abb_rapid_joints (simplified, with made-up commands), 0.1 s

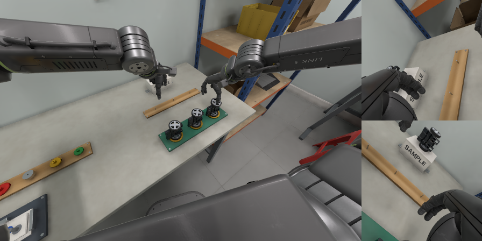R joints -27 126 24 126 -93 39 -136, 463 -234 888, -5 -2 -100, 94 33 -6, 65, tips 13 -2 104, 20 76 106, 5 76 105, -8 33 56, -18 33 50. L joints 117 20 -105 106 77 -63 72, 502 -41 932, 1 0 -100, -94 35 -1, 64, tips 13 -1 105, 20 -77 106, 6 -78 106, -8 -34 55, -18 -33 50. Torso joints 561. Base. Camera 124 -20 1223, 59 -15 -80, -25 -97 0
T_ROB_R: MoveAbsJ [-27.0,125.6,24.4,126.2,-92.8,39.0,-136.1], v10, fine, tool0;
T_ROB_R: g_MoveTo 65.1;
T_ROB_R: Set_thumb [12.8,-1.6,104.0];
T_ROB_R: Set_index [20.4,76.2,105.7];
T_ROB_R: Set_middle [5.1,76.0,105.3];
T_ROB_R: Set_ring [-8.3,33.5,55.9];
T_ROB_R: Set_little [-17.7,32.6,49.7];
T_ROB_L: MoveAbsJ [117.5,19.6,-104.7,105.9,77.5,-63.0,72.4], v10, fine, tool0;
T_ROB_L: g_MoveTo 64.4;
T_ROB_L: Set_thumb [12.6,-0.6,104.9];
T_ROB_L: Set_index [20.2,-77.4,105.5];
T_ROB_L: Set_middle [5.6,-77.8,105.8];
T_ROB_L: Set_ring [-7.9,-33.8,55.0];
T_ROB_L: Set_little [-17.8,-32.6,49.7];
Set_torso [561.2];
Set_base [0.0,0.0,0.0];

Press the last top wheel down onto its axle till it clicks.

T_ROB_R: MoveAbsJ [-27.0,124.8,23.9,126.8,-95.4,38.0,-134.4], v40, fine, tool0;
T_ROB_R: g_MoveTo 48.7;
T_ROB_R: Set_thumb [16.6,11.5,104.9];
T_ROB_R: Set_index [20.3,76.5,105.7];
T_ROB_R: Set_middle [5.1,76.3,105.4];
T_ROB_R: Set_ring [-8.3,33.4,55.9];
T_ROB_R: Set_little [-17.3,32.7,49.0];
T_ROB_L: MoveAbsJ [117.4,19.6,-104.7,105.8,77.5,-63.0,72.3], v20, fine, tool0;
T_ROB_L: g_MoveTo 64.5;
T_ROB_L: Set_thumb [12.6,-0.7,105.0];
T_ROB_L: Set_index [20.1,-76.9,105.3];
T_ROB_L: Set_middle [5.5,-77.4,105.8];
T_ROB_L: Set_ring [-7.9,-33.8,55.1];
T_ROB_L: Set_little [-17.6,-32.7,49.8];
